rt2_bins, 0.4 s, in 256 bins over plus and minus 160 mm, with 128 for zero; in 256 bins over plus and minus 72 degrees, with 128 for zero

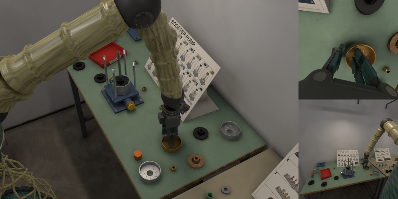R 552 -586 34, 0 1 -100, -71 -70 0, 30. Base. Camera -225 -954 1112, 60 36 -71, 52 -86 0

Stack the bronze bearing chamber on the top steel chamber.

0 128 128 128 128 128 128 255 128 128 128
